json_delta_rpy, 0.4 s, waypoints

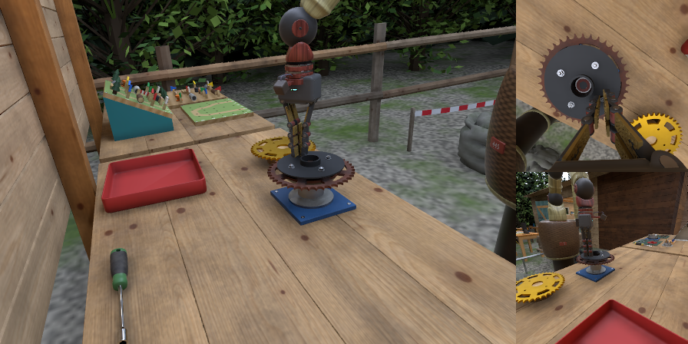R 704 73 129, 1 0 -100, 89 -46 0, 7. Base. Camera 711 878 435, 12 -90 -41, -99 -9 -8

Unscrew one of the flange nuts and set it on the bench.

{"arm": {"position": {"x": 1.2, "y": -1.5, "z": 0.2}, "rotation": {"roll": -0.4, "pitch": 0.1, "yaw": 52.9}, "grip": 0.00}, "base": {"forward": -0.1, "left": 0.2, "turn_left": 0.0}}
